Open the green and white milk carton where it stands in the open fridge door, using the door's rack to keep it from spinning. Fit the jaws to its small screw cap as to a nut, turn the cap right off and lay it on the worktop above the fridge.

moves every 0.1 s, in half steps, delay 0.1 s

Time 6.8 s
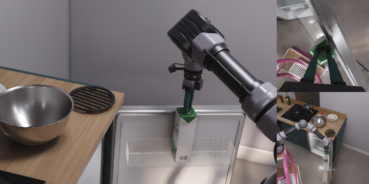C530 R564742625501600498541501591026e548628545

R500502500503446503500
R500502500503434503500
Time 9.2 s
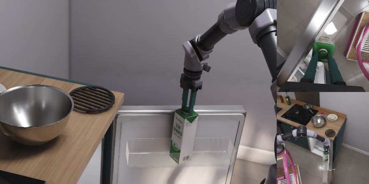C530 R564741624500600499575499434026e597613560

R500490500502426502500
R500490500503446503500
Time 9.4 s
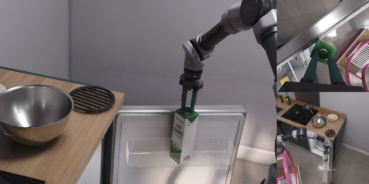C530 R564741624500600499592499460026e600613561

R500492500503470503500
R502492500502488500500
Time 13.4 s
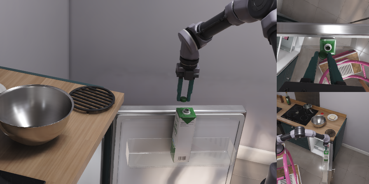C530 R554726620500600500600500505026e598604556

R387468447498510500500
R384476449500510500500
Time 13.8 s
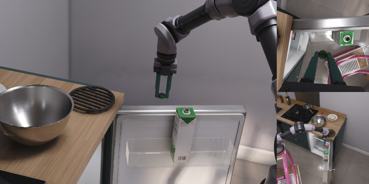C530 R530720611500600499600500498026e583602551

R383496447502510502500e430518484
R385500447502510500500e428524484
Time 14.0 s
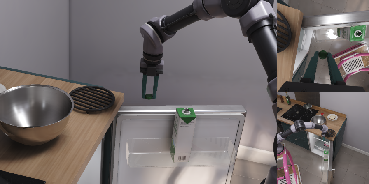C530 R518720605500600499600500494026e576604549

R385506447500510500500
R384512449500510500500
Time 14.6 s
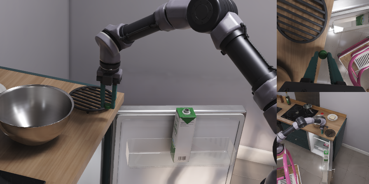C530 R483725590500600499599500484026e553616543

R461542481
R483534492502504502500
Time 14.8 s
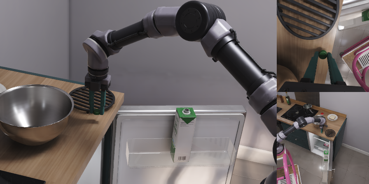C530 R477730587500600499598500481026e548621542

R495520497
R500504498
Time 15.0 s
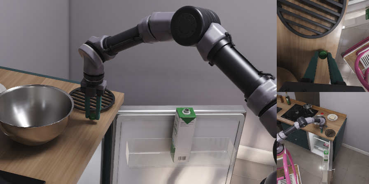C530 R475734587500600500598500480026e547623542

hold
hold
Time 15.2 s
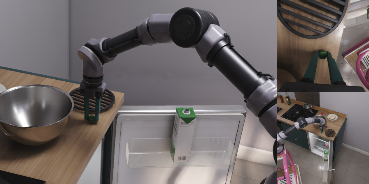C530 R475734587500600500598500480026e548622542

hold
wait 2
R503496503
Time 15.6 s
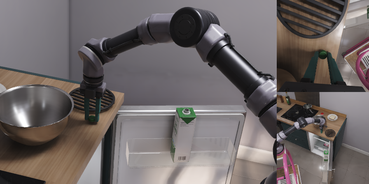C530 R475734587500600500598500480026e548622542

hold
hold
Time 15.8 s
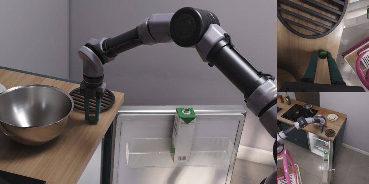C530 R475734587500600500598500480026e548622542

hold
hold
R502502498
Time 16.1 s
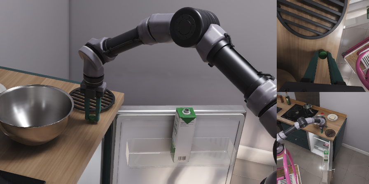C530 R475734587500600500598500480026e548622542

R502506498
R502508498
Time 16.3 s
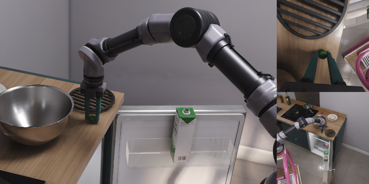C530 R475735587500600500598500480026e548623542

R502508498
R502508498
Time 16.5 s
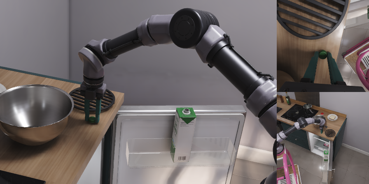C530 R475736587500600500598500480026e547624542

R502510498
R502508500500500500500
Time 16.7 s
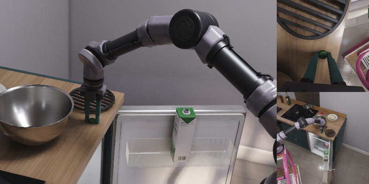C530 R475737587500600500598500480026e547624542

R502496498
hold
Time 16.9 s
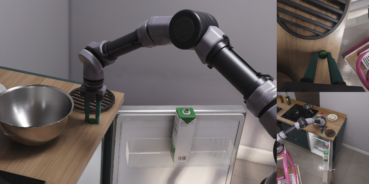C530 R475737587500600500598500480026e547624542

hold
hold
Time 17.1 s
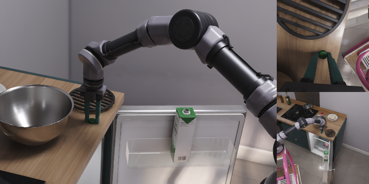C530 R475737587500600500598500480026e547624542

hold
hold
R502496500500500500529
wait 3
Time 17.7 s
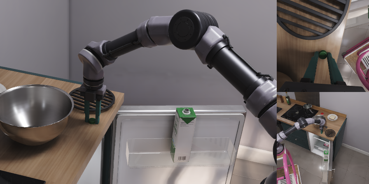C530 R475737587500600500598500480035e547624542

hold
hold
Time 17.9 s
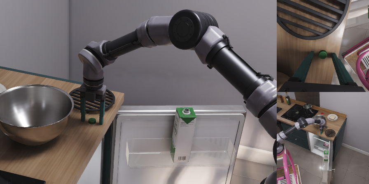C530 R475737587500600500598500480055e547624542

R502494498500500500525
R502482498
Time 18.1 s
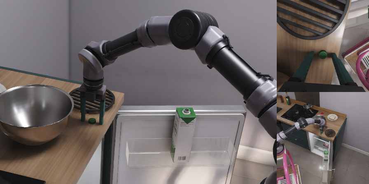C530 R475737587500600500598500480070e547624542

R502466498
R502442498
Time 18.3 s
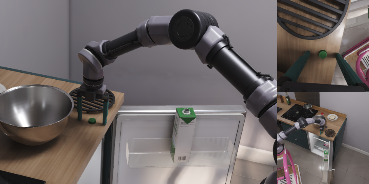C530 R475735587500600500598500480080e547622542

R502426498
R502414500
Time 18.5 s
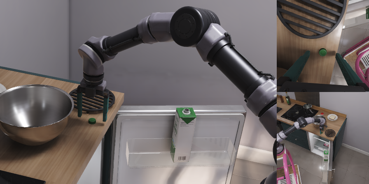C530 R475729587500600500598500480080e549618541

R502418498
R502430498
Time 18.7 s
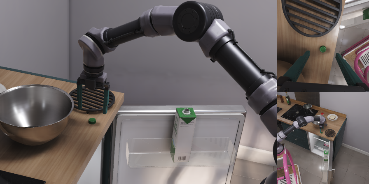C530 R475721587500600500598500480080e550614539

R502448498
R502472500
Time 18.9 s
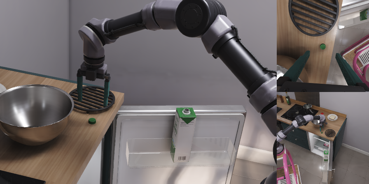C530 R475714587500600500598500480080e551611538

R502488500
hold
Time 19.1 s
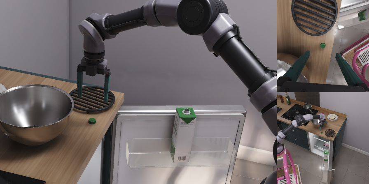C530 R475712587500600500598500480080e551611538

hold
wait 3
R503498497
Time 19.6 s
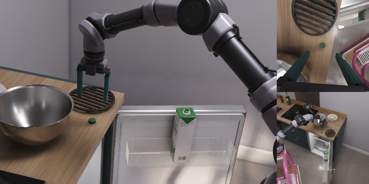C530 R475712587500600499598500480080e551611538

hold
hold
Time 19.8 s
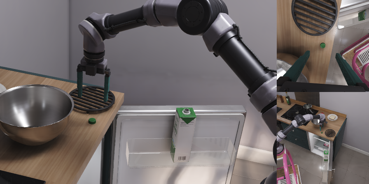C530 R475712587500600499598500480080e551611538

hold
hold
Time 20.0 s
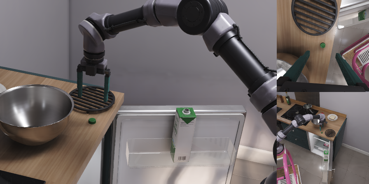C530 R475712587500600499598500480080e551611538

hold
hold
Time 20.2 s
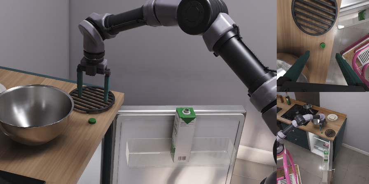C530 R475712587500600499598500480080e551611538

hold
hold
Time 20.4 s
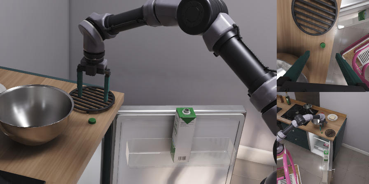C530 R475712587500600499598500480080e551611538

hold
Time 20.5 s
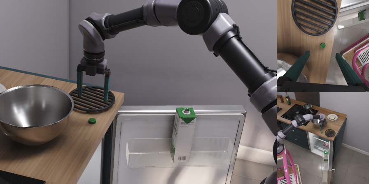C530 R475712587500600499598500480080e551611538

hold
hold
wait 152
done
